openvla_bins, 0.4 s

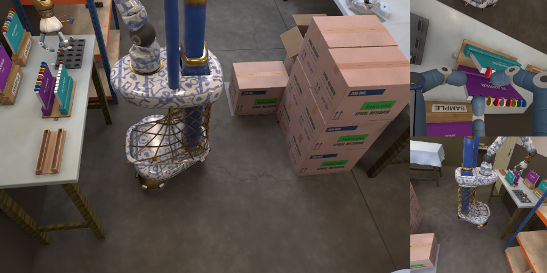R -662 -394 1433, 6 79 61, 0 61 -79, 35, tips 0 -26 132, 22 13 133, -22 12 132. Base. Camera 1915, 6 -59 -80

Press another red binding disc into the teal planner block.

127 128 124 171 103 126 64 128 128 128 128 128 128 128 128 128 128 128 128
